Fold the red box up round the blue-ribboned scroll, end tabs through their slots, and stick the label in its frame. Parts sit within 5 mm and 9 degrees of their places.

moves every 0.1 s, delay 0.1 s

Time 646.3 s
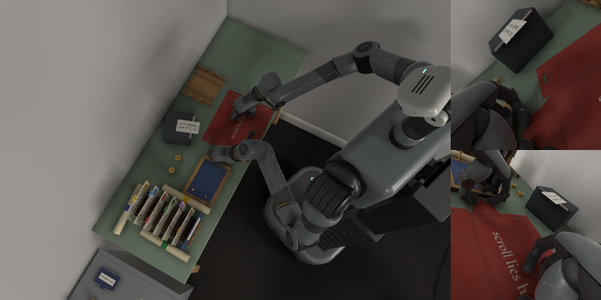C573 R513865400493599485403489476016t517524608i526569608m506544575r487540567e620783425 L492865357495599491598503479007t518469607i526435609m506456575r487460567e558810276

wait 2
Lt500498500
hold
Lt500502500i500501500
Lt500500499i500503499m500500498r500500499
Lm500500497r500500497
Lt501498498i500504498m500500497
Lt501499499i500503499m500500497r500500497
Lm500500497r500500497
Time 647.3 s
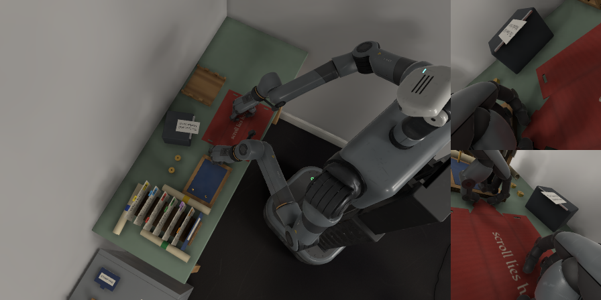C573 R513865400493599485403489476016t517524608i526569608m506544575r487540567e620783425 L492865357495599491598503479006t517468607i526436609m506456572r487460564e558810276

Lt500498499i500503499m500500497r500500497
Lm500500497r500500497
L499498501m500500497r500500497
L499493502t501497499i500504498m500500497
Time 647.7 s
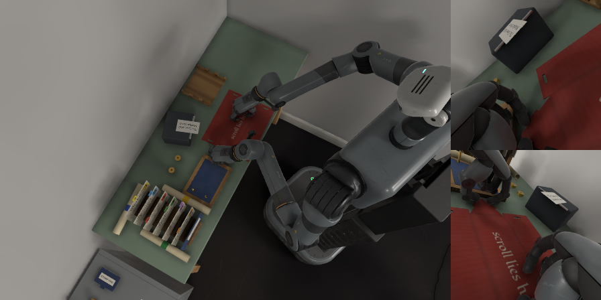C573 R513865400493599485403489476016t517524608i526569608m506544575r487540567e620783425 L492865357495599491598503479005t517468607i526436609m506456568r487460560e558810276

L500490503m500500497r500499498
L501489504i500505498
L502487506t501496499m500499498r500499498
Rt499498502 L503486509i499506497r500499499
